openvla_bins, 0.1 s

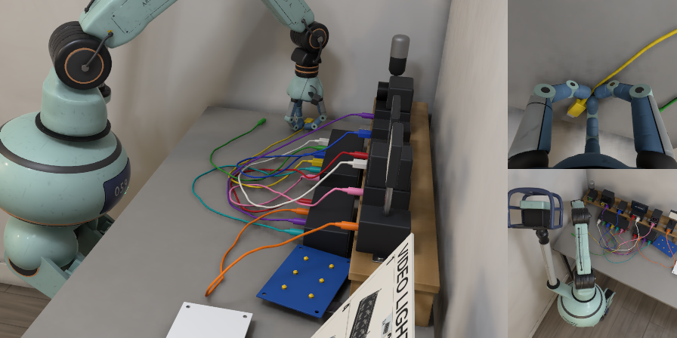R 128 -107 1674, -3 89 45, -95 -17 26, 7, tips 0 -11 133, 10 6 133, -10 6 133. Base. Camera 652, 3 -89 -45

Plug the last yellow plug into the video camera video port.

128 128 128 128 128 128 0 128 130 128 127 128 128 129 127 128 128 128 128
